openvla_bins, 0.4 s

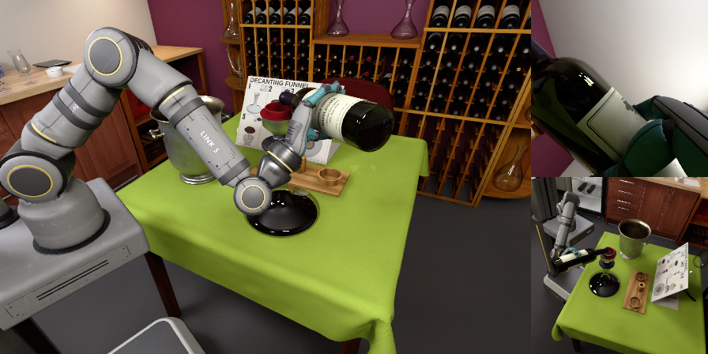R 128 -120 546, 89 -28 36, -9 -88 -47, 68, tips 13 -1 104, 19 85 105, 3 74 106. Base. Camera 611, -4 -83 -55

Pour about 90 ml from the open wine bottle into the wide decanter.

128 123 126 121 130 127 168 128 128 128 128 128 128 128 128 128 128 128 128
